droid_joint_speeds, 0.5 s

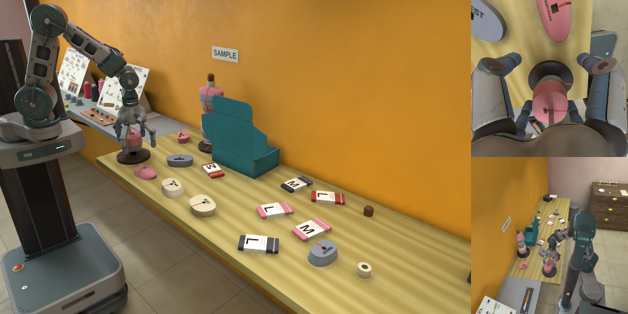R joints -19 -50 14 128 -11 40 -142, 279 347 96, -14 2 -99, -79 -60 10, 123, tips 0 -78 157, 77 0 158, 0 64 159, -63 0 160. Torso joints 576. Base. Camera 1512 -133 634, -70 56 -44, 63 77 -1

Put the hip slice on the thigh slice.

[0.00, 0.00, 0.00, 0.00, 0.00, 0.00, 0.00, 0.21, 0.000, 0.000, 0.000, 0.000, 0.000, 0.000, 0.000, 0.026, 0.000, -0.028, 0.000, -0.003, 0.000, 0.000, 0.000, 0.000]
